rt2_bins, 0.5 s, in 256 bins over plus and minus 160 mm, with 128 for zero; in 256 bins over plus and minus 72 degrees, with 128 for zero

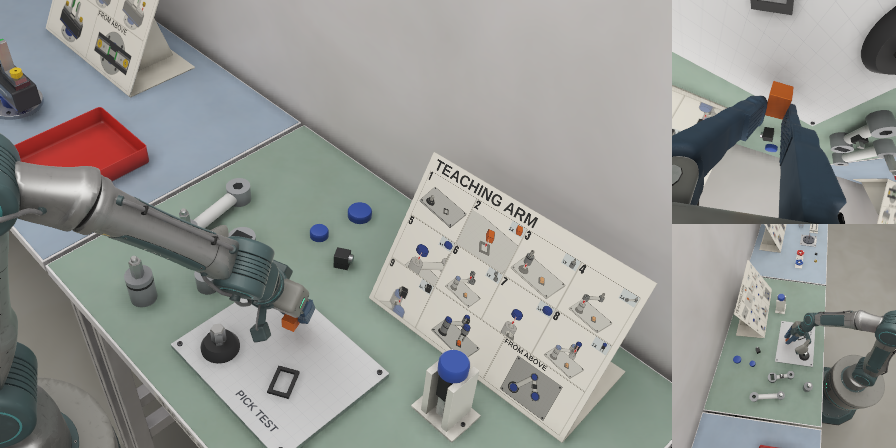R 489 -138 77, 45 18 -87, -35 94 1, 22. Base. Camera -37 -832 1134, 48 53 -70, 74 -67 0

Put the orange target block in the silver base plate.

0 71 82 121 129 125 143 255 128 128 128
